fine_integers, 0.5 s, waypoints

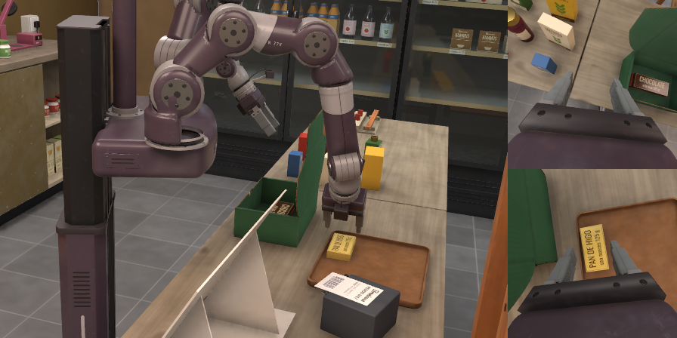R 464 -78 905, 20 51 -84, 93 -38 -1, 64. L 341 366 1018, 62 -17 -77, -26 -96 0, 70. Base. Camera 65 -1439 1510, 12 94 -32, 99 -11 6
46415,-7844,90500,-22718,-15213,-6741,6415,34090,36568,101792,28488,-3835,10366,7021,0,0,0

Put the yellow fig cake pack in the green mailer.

47005,-6484,85255,-22747,-15212,-6800,6415,34123,36577,101776,28483,-3834,10359,7021,-2,-4,0
